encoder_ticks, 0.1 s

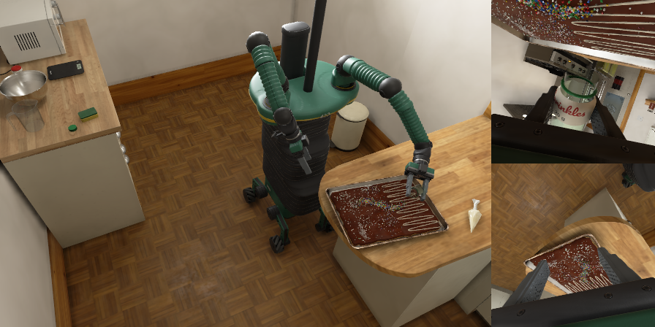R joints 78 25 63 120 7 36 -87, 476 -255 218, 34 35 -87, -85 51 -13, 81. L joints -3 72 -23 74 126 71 -131, 751 122 130, 70 -68 -23, 67 73 -11, 51. Torso joints 755. Base. Camera 1351 -927 1383, -62 27 -73, 40 92 0
2937,2334,2766,3411,2129,2452,1063,81,2019,2862,1790,2893,3478,2857,556,51,755,0,0,2048

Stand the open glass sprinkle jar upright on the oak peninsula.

2938,2334,2766,3412,2130,2452,1062,81,2025,2858,1789,2900,3472,2864,556,37,755,0,0,2048
